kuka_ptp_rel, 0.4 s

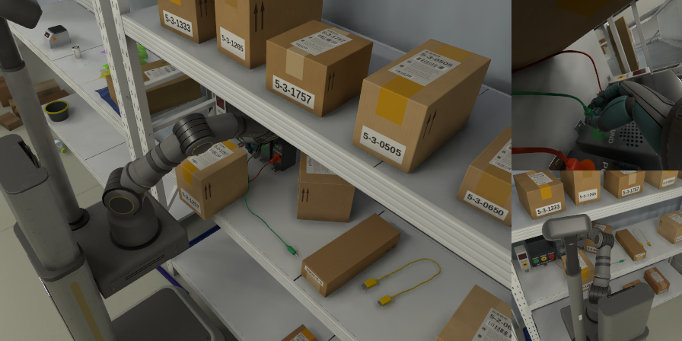R joints 40 44 41 88 17 51 -118, 546 30 57, 29 2 -96, -7 100 0, 8, tips 13 28 104, 20 48 106, 6 48 105. Torso joints 450. Base. Camera -236 -887 1029, 49 57 -66, 76 -65 0

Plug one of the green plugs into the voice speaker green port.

PTP_REL {A1 -1.29, A2 0.75, A3 -0.83, A4 -1.97, A5 -0.24, A6 -0.37, A7 1.70}
GRIP(0.0)
